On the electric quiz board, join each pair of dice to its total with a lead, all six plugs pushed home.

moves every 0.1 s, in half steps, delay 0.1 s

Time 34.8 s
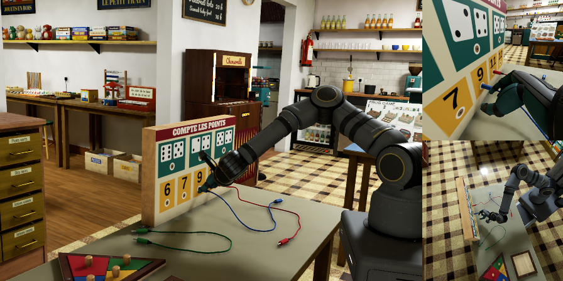C511 R494591526436570534547500588015t513520604i513559605m505537562e575522510

R419512374500482498500e427536444
R419512374500482498500e431538439
R420516376498482498500
R420522380498484500500
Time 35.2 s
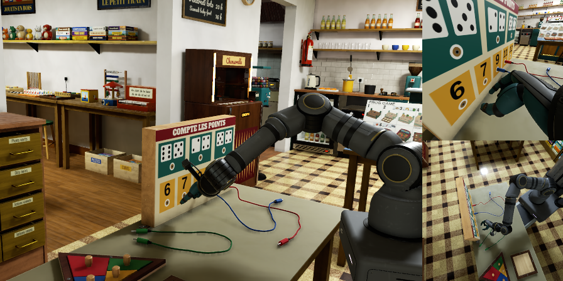C511 R482593507434570528539500592015t513520604i513559605m505537562e564527502

R427534397498484500500
R438544420500486500500
R458542449
R476532473
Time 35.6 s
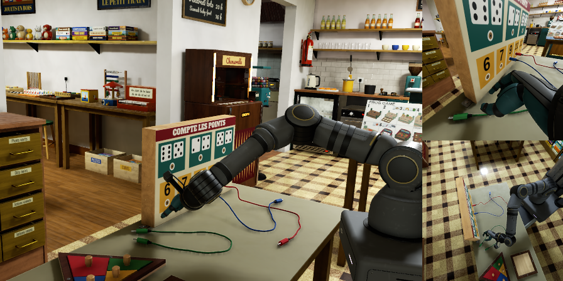C511 R471598491433571522532500595015t513520604i513559605m505537562e556535492

R489520492
R496508499
hold
hold
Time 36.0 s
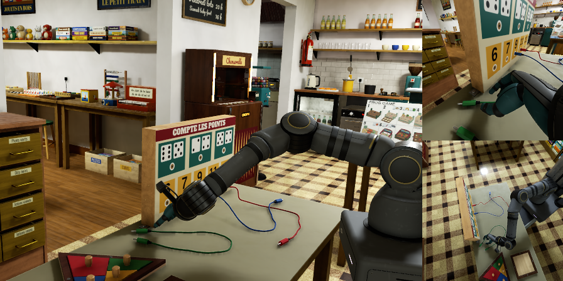C511 R469601489432570521530500595015t513520604i513559605m505537562e555537490

hold
R498502502t500501500i500498500
R494504503500498500500t500504499i500495499
R486510504t500502500i500498500
R477514507500496500500i500498500
R471520510500496500500t501505499i501494499m500500499
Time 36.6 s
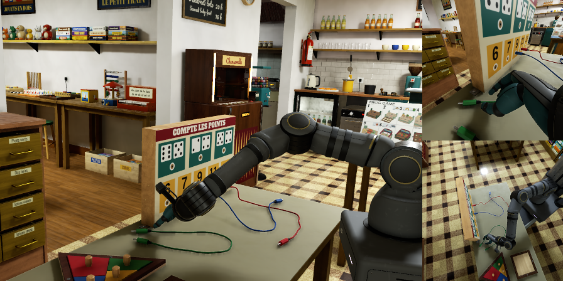C511 R468602489432570521530500596011t513523604i513556605m505537562e555538490

R469524510500496500500t500499500i500499500m500500501
R475526508500496500500t500504499i500495499m499500500
R481524507500496500500t499499501i499502501m500500501
R488520504t500501500i500498500
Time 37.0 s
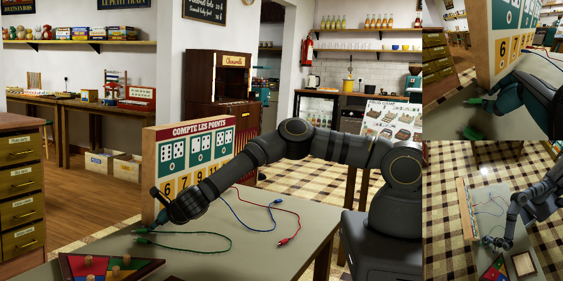C511 R464605491432571520528500596007t513525604i513552605m505537562e553542488

R494514503t500506499i501494498m500500498
R499508504500498500500t500503500i500496500m499500500
Ri500497501m500500501
Rt500501501m500500501
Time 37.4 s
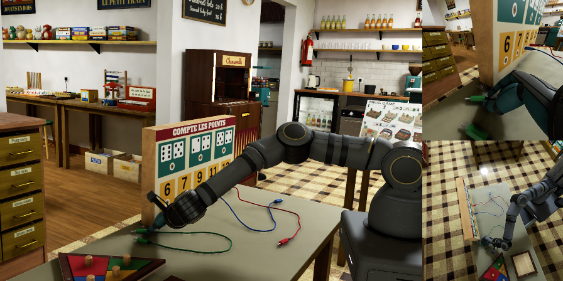C511 R462608491432571519526500596002t513528604i513549605m505537561e553543487

R501500504t500502501i501496501
Rt500503501i501494500
R501502504t500504500i501494499
Rt500506500
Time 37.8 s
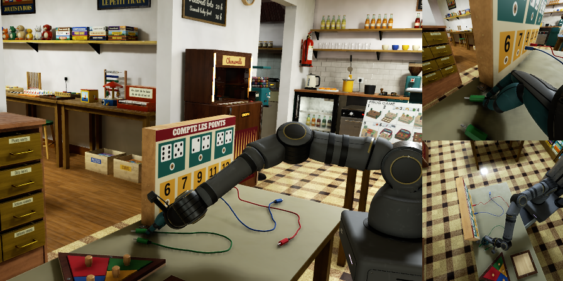C511 R463608491432571518526500597000t513529605i514546606m505537562e553543488

Rt500505498i501493498
Rt500511496i502488496m500500498
Rt501516494i503483493m500500497
hold
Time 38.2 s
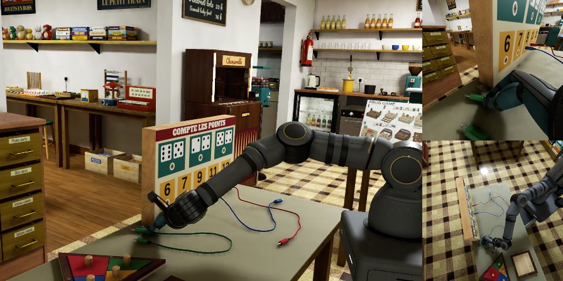C511 R463608491432571518526500597000t514530605i515543606m505537561e553543488

Rm500500497
R502500500m500500497
R504500497
R509500495
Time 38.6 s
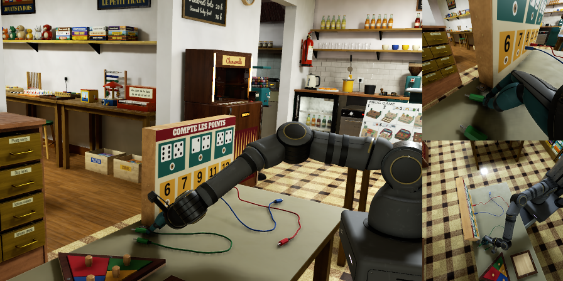C511 R463608492432571518526500597000t514530605i514543605m505537558e553543488

R523498489t500514496i502487495m500500497
R534496483t500512496i502488495
R540498480t500513495i502487494e513484522
R540500482t500510497i500491497m500501498
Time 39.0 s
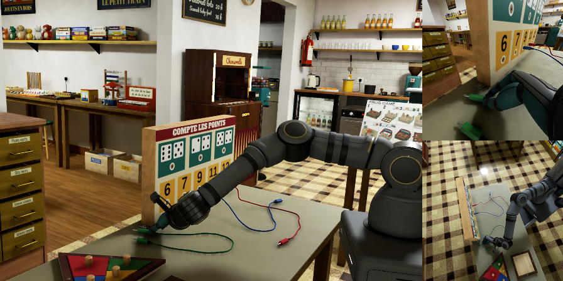C511 R466608490431570518526500597000t513530605i515541605m505537555e554540489

R530502486t501509497
R521502491
R511500494t501504499i500501500m500500502
Rt500495500i498510501m500500505
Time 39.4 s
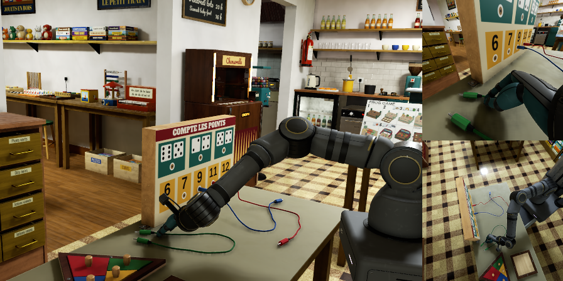C511 R470608488431570518526500597000t512532604i516539604m505538553e555540491

Rt500489500i498517501m500498507
Rt500488500i498517500m500499507
Rt500488500i498512500
Rt500491500i498507500
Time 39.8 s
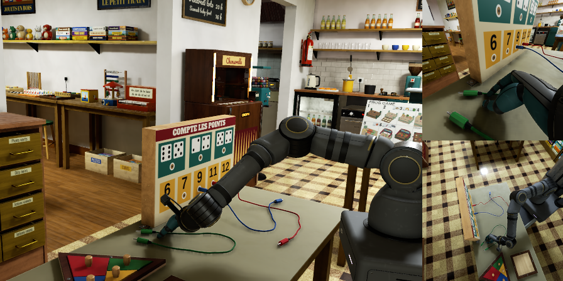C511 R471608487432571518526500597009t513523604i514555605m505536561e555539491

Rt500495500
Rt500500501i499503500
R500498502t500502500
R500496502t500503500
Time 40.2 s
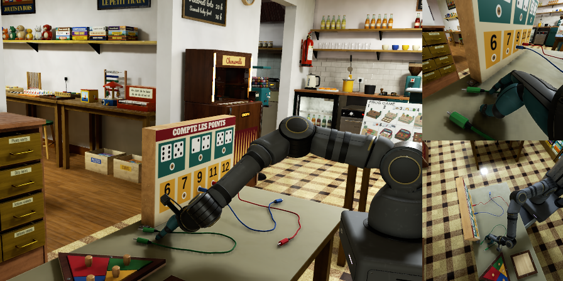C511 R471608487432571518526500597018t513517605i513559605m505536562e555539491

R500494502500492500500
R501492504500484500500
R501484506498470500500i500499500
R503478506498460500500
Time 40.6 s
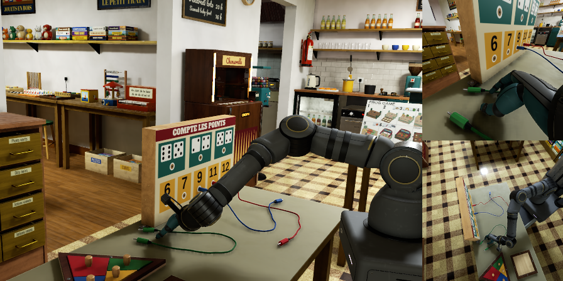C511 R471607487431571516522500598016t513520604i512560605m505536562e556537493

R503474508498452500500
R505476505500450500500
R505482505500458500500
R505488503500468500500
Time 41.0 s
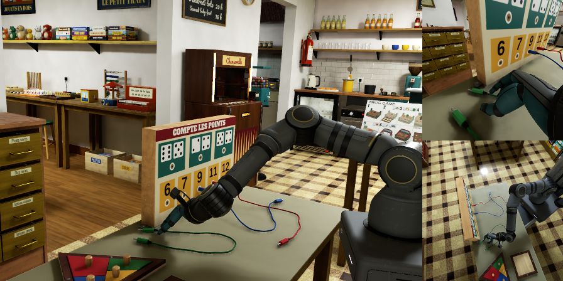C511 R471604488429571499499501600015t513520604i513559605m505536562e562530500

hold
hold
hold
hold
